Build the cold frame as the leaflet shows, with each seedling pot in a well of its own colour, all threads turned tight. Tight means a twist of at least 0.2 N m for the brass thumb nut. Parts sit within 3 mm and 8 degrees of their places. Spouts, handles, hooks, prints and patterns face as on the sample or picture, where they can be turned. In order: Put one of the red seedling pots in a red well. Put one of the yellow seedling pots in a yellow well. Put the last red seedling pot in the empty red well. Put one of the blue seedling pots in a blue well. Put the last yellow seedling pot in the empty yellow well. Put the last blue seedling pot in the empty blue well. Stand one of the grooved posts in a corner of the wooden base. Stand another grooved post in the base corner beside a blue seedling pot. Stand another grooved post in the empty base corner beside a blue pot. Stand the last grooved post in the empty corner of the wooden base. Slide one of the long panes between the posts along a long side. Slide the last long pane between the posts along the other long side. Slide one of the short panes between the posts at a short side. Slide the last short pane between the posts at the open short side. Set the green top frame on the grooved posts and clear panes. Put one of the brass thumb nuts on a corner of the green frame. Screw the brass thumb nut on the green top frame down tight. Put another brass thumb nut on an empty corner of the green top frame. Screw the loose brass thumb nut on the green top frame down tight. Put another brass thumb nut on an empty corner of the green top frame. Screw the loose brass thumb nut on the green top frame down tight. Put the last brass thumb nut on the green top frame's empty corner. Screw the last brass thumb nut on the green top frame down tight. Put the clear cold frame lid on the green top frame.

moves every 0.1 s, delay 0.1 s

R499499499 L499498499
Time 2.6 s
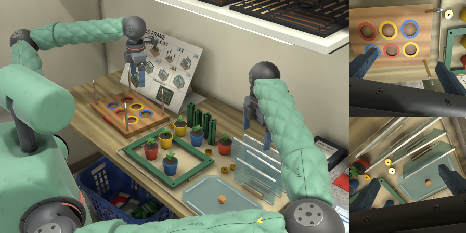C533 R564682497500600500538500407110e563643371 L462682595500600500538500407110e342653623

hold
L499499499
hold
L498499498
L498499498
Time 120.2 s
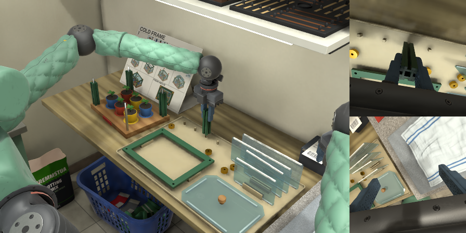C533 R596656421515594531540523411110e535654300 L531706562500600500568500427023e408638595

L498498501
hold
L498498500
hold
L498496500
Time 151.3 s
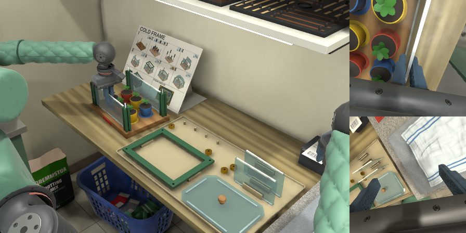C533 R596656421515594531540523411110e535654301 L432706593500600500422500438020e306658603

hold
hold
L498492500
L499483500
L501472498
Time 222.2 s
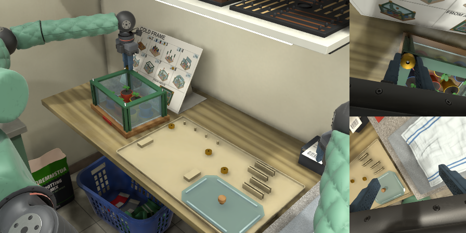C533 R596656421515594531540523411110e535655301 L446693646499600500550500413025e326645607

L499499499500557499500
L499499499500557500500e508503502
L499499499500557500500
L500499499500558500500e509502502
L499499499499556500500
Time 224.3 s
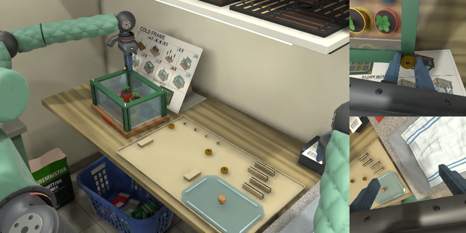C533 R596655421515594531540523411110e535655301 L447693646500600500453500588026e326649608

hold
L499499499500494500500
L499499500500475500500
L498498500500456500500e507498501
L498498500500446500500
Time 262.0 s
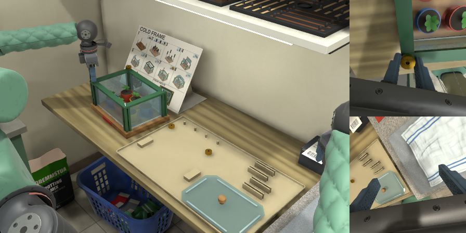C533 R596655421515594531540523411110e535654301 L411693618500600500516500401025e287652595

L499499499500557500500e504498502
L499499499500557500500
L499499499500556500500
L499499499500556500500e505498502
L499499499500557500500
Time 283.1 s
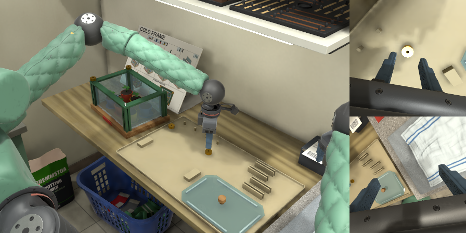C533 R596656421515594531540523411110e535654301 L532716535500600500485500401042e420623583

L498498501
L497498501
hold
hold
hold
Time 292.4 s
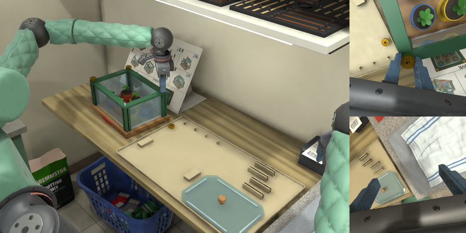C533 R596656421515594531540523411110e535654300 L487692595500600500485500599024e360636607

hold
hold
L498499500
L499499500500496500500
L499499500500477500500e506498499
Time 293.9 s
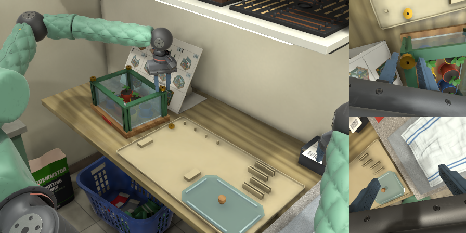C533 R596656421515594531540523411110e535654301 L487692594500600500418500443035e360628605

L499499500500444500500e508490496
L498499500500445500500
L498498500500444500500e508491496
L498498500500445500500
L499498500500444500500e509488495
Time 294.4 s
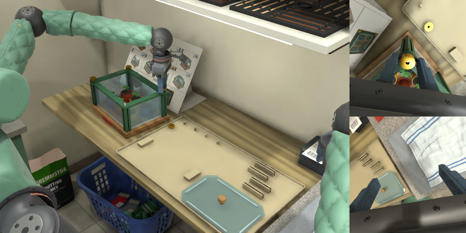C533 R596656421515594531540523411110e535654301 L487692594500600500494500400035e360622603

L499499500500445500500
L499499501500445500500e509489495
L498499500500445500500
L498499500500445500500e509489495
L498499500500444500500
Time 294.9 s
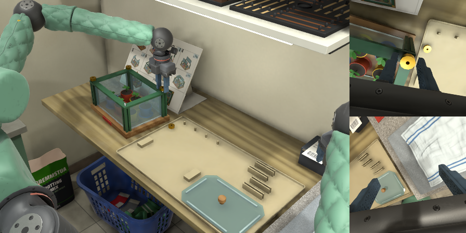C533 R596656421515594531540523411110e535654301 L487692594500600500581500441035e361615600

L498498500500444500500e510487493
L498499500500444500500
L499498500500444500500e511485492
L499499500500445500500
L499498500500447500500e511485491
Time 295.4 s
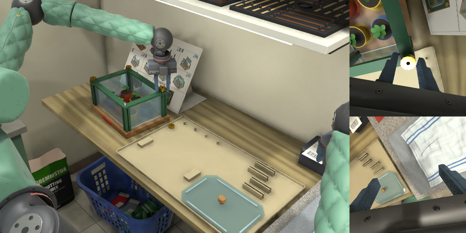C533 R596656421515594531540523411110e535654301 L487693594500600500589500546035e363607597

L498499500500467500500
hold
L498499501500498500500
hold
hold
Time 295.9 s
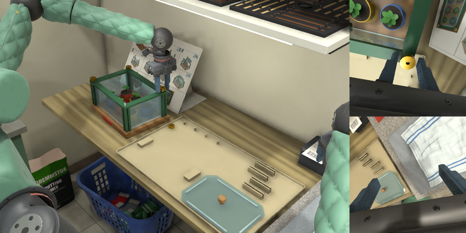C533 R596656421515594531540523411110e535654301 L487692595500600500578501563035e364605595

hold
hold
L499498499
hold
L498499499
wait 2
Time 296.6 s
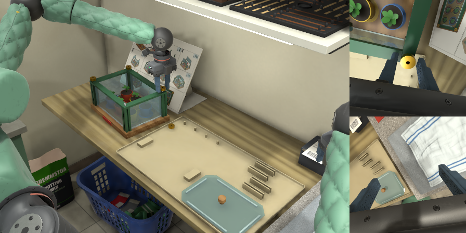C533 R596656421515594531540523411110e535654301 L487692594500600500578501563035e364605595

hold
L499498500500500499465
hold
hold
hold
L498499500500512500500
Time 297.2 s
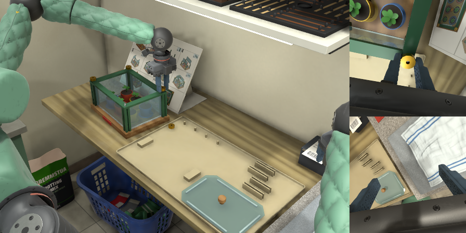C533 R596656421515594531540523411110e535654301 L487692594500600500578500563025e363605595

L498499500500533500500e506513506
L498499500500550500500
L498499500500555500500e505518508
L498499500500555500500
L498499500500556500500e506517507
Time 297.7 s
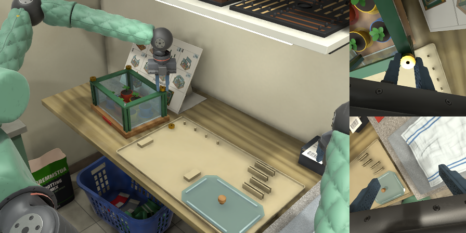C533 R596656421515594531540523411110e535654301 L487692594500600500597500478025e362612599

L498499500500557500500e506516506
L499499500500555500500
L499499500500555500500e506516506
L499499500500555499500e506513505
L499499500500555499500
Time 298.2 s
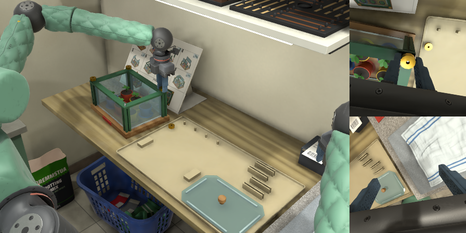C533 R596655421515594531540523411110e535654301 L487692594500600500543500410025e361619602

L499499500500556500500e506513504
L499499500499555500500
L499499500499555500500e507513504
L499499500500555500500
L499499499500555499500e506512503
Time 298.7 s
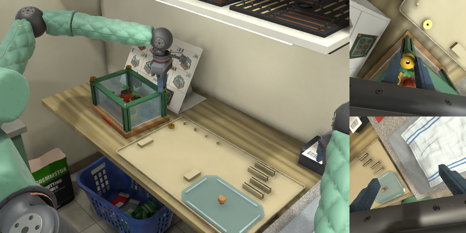C533 R596656421515594531540523411110e535654301 L487692594500600500439500421025e360625604

L499499499499555499500
L499499499499556500500e507512503
L499499499500555500500
L499499499500556499500e507509502
L498499499500555500500
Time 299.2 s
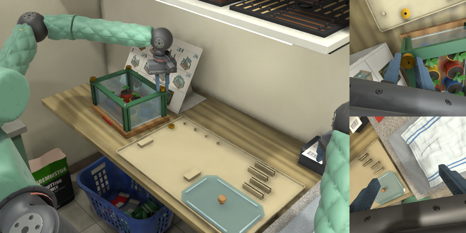C533 R596656421515594531540523411110e535654300 L487692595500600500400500499025e360630605

L498499499500555500500e507510502
L498499499499555500500
L498499499499556500500e507510502
L498499499499555500500
L498499499500555500500e506510502
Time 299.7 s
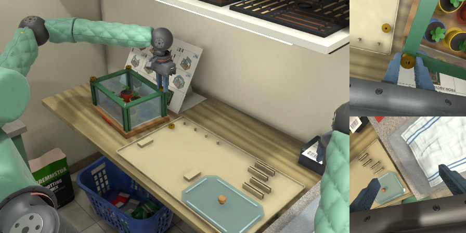C533 R596656421515594531540523411110e535654300 L487692594500600500454500589025e360635607

L498499499499543500500
L498499499499523500500
hold
hold
L498499500500500500500
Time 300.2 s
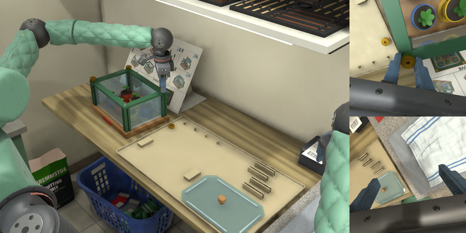C533 R596656421515594531540523411110e535654300 L487692594500600500483500599025e360637607

hold
hold
hold
L498499500500500500500
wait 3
L498499500500500500510
hold
hold
L499499500499486500500
L499499500499464500500e506498499
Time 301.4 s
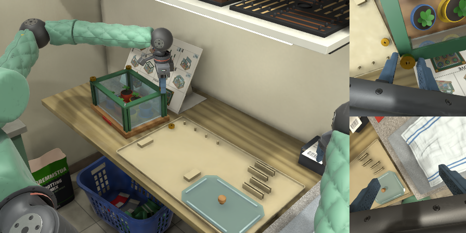C533 R596656421515594531540523411110e535654301 L487693594500600500476500597035e360637607

L498499500500448500500
L498498500501444500500e506494498
L498499500500445500500e505494498
L499498500500446500500
L499498500500445500500e508492497
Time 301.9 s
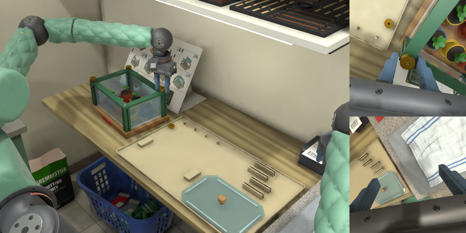C533 R596656421515594531540523411110e535654301 L487692594500600500407500535035e360633606

L499499500500444500500
L498499500500444500500e507492497
L498499500500444500500
L498498500500444500500e508491497
L499499500500444500500
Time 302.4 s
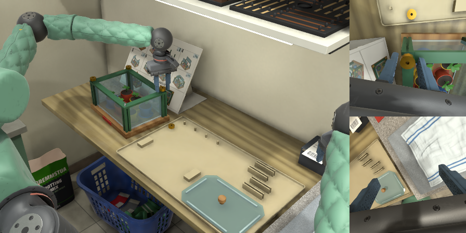C533 R596656421515594531540523411110e535654301 L487693594500600500420500439035e360628605

L499498500500445500500e509490496
L498500500500444500500
L499498500500445500500e508491496
L499499500500444500500
L499498500500444500500e509490496
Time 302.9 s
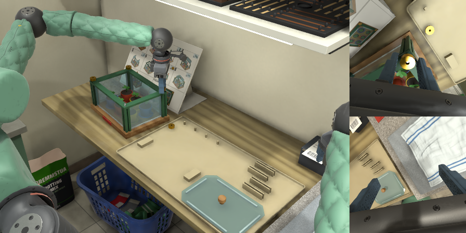C533 R596656421515594531540523411110e535654301 L487693594500600500509500400035e361623603

L498499500500445500500
L498498500500445500500e508489495
L498499500500444500500
L499497500500445500500e510488494
L499499500500445500500
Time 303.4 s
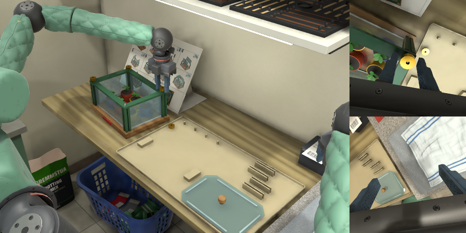C533 R596656421515594531540523411110e535654301 L487692594500600500593500464035e361616601

L498499501500446500500e509488494
L498499500500445500500
L498498500500443500500e510486493
L498499500500445500500
L498498500500458500500e510490494
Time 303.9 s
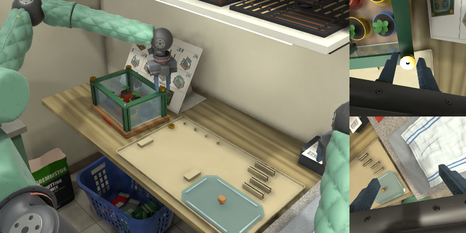C533 R596656421515594531540523411110e535654301 L487692594500600500582500557035e363609597

L499499500500481499500
L499499500500495499500
L499499501500500500500
hold
L498498500500500500464
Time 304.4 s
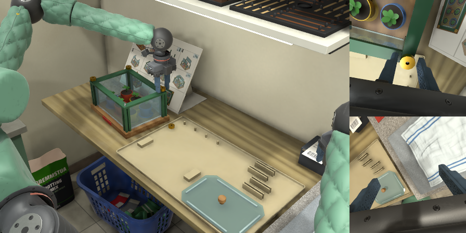C533 R596656421515594531540523411110e535654301 L487693595500600500576500565035e363608597

L498498499
hold
hold
hold
L499499500500514500500
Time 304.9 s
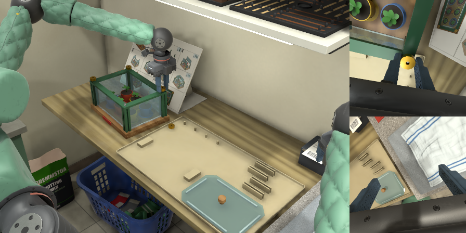C533 R596656421515594531540523411110e535654301 L487692594500600500576500565026e363607597

L499499500500536500500e506512505
L499499500500551499500
L499499500500556499500e505517507
L498499500500556500500
L499499500500556500500e506516506
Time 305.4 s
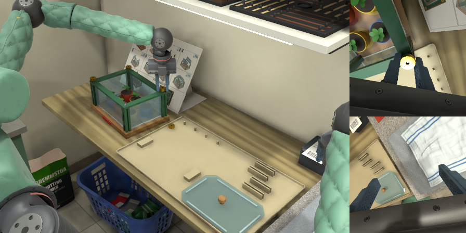C533 R596656421515594531540523411110e535654301 L487693594500600500599500487026e362614600

L499499500499556500500
L498499500499556500500e504516506
L498499500500555499500
L498499500500556499500e505513504
L498499500500556500500
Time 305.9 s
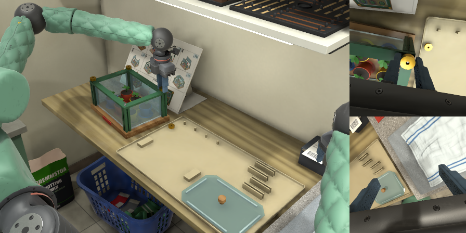C533 R596656421515594531540523411110e535654300 L487693594500600500542500409026e361621602

L498499500500556500500e507513504
L498499500499556500500
L498499500499555500500e508511503
L498499500500556500500
L498499500500556500500e507512503
